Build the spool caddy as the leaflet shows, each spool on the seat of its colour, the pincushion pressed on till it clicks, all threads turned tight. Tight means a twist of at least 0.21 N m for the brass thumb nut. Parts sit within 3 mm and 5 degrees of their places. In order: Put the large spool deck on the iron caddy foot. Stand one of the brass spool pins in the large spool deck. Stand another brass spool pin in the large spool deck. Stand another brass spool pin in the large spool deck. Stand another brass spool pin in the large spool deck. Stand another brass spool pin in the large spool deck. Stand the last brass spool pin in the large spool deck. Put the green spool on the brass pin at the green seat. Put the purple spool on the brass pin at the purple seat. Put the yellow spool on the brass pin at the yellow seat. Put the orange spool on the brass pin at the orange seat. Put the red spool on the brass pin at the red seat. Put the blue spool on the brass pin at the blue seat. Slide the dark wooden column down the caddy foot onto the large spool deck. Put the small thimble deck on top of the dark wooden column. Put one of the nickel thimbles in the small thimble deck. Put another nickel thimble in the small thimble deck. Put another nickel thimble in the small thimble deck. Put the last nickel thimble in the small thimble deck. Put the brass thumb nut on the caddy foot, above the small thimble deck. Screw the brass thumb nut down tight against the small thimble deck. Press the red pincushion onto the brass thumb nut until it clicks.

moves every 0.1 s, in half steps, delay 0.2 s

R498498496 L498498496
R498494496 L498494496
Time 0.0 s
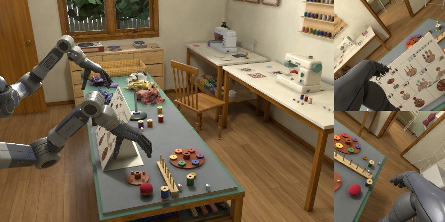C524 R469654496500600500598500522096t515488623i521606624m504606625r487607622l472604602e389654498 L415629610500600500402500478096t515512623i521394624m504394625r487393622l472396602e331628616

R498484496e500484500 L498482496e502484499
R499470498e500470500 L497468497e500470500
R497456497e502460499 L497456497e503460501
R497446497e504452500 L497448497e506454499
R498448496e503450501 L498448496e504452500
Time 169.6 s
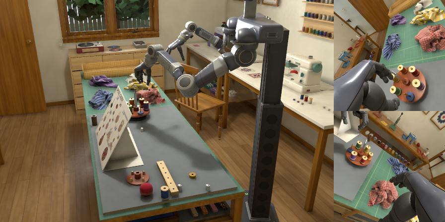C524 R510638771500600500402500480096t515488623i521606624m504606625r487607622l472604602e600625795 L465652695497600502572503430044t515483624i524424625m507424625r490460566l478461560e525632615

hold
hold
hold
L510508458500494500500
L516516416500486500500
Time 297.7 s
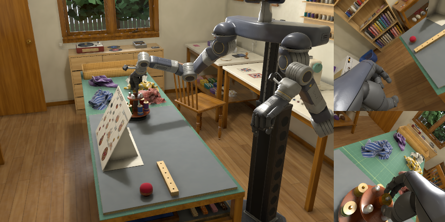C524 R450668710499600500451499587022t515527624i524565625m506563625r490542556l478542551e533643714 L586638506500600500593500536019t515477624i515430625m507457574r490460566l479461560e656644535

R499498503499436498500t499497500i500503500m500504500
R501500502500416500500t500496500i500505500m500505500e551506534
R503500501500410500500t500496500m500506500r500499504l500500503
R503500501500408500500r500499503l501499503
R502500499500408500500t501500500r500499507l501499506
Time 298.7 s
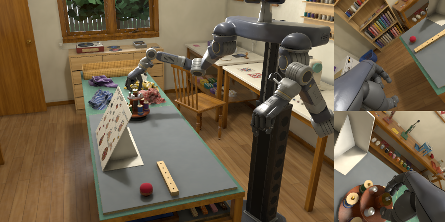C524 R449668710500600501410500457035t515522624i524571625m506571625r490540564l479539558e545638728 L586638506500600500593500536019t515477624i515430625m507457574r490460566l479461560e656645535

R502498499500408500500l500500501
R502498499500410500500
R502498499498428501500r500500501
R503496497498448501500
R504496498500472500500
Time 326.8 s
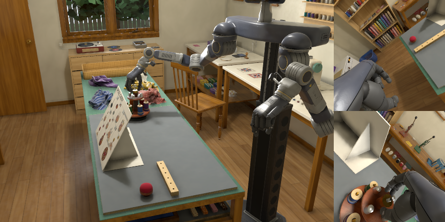C524 R449668709501600501424501435035t515522624i524571625m506572626r490540565l478540556e542631731 L586638506500600500593500536019t515477624i515430625m507457574r490460566l479461560e656645535

R502498499498420501500l501500502
R501500497501446502500
R504502498501468502500
R504502500500480500500
R503500503500488500500
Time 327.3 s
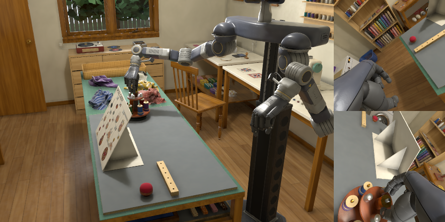C524 R449668709500600500476500403035t515521624i524571625m506572626r490540566l479539559e527622725 L585638506500600500593500536019t515477624i515430625m507457574r490460566l479461559e656645535

hold
hold
hold
R503498501500504500500t500505500i499495500m500494500
R502498505500508500500
R502500505500516500500t500505500i500494500e517504512
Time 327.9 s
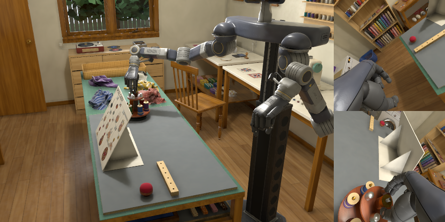C524 R449669709500600500481500402035t515521624i524571625m506572626r490540566l479539559e525621724 L585638506500600500593500536019t515477624i515430625m507457574r490460566l479461559e656645535

R503500501500530500500t500501500i500499500m500499500
R503500501500556500500t501505499i500497499m500498499r500500499l500500499
R503498503500582500500t502509498i499496499m500496498r500500497l500500497
R503498503500592500500t502511497i499495498m500495498e577544524
R504496500501596502500r500500497
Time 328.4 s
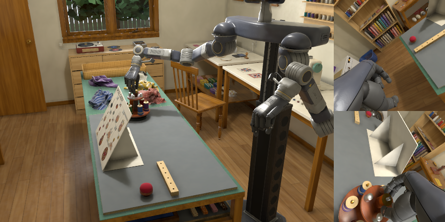C524 R449669710500600501449501414025t514526624i524566625m506566625r490540565l479540559e537628730 L585638506500600500593500536019t515477624i515430625m507457574r490460566l479461559e656645535

R504496498501596502500t501510498i499493499m500495499r500500497l501501498e548542500
R502496499498596501500i499492499l501501498e527546483
R502496499498596501500r500500497l501501498
R502496499500596500500i499494498r500500497l500500498
R504498500500596500500
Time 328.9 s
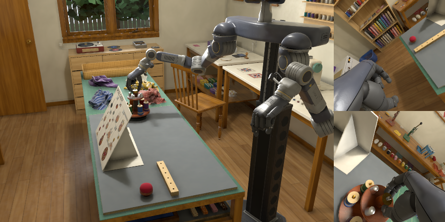C524 R449669710500600500401500487023t513527624i524566626m507564625r490540561l479540555e548639729 L586638506500600500593500536019t515477624i515430625m507457574r490460566l479461559e656644535

R503498501500596500500t503511497r500501497l500500498
R503496501502596499500e442496465
R503496501502592499500
R503496501502576499500t504511498r499501499l500501499
R503496501502554499500
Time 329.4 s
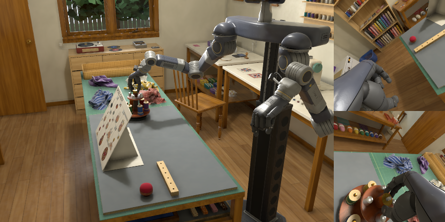C524 R449669710499600500428500570023t513527624i524565625m507564625r490541557l479541552e537642720 L586638506500600500593500536019t515477624i515430625m507457574r490460566l479461560e656644535

R503496501502530499500e472486486
Rt504512497r500502499
R501496502499502498500
hold
Rt503509498i499496499m499497499
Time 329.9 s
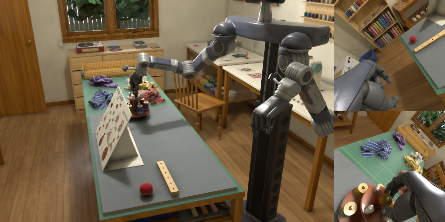C524 R450669710499600501456499590023t514527624i524565625m507564625r490542556l478542551e532640716 L586638506500600500593500536019t515477624i515430625m507457574r490460566l479461560e656644535

R501496502500492500500t501503500i500499500m500499500r500499500
R501494502500484500500t500499500i500501500m500501500
R503494501499474498500t500498500i500502500m501502500
R503494501501462497500t500497500i500504500m500504500
R501498502501440497500t500496500i500505500m500504500
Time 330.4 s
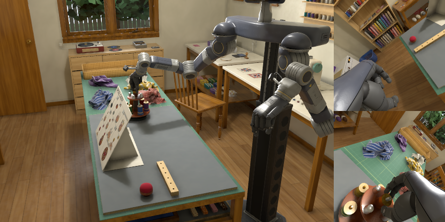C524 R449668710499600500448499586026t514525625i524566625m506565625r490542556l478542551e534641718 L586638506500600500593500536019t515477624i515430625m507457574r490460566l479461559e656644535

R501500502499418498500t501497500m500506500r500499504l500499501e552504538
R503500501498410501500t501499500l500498505
R503498501498408501500i500501500r500499507l500499504
R502498499500406500500r500499505l500499503e529484531
R500500500500408500500r500499504l500500502
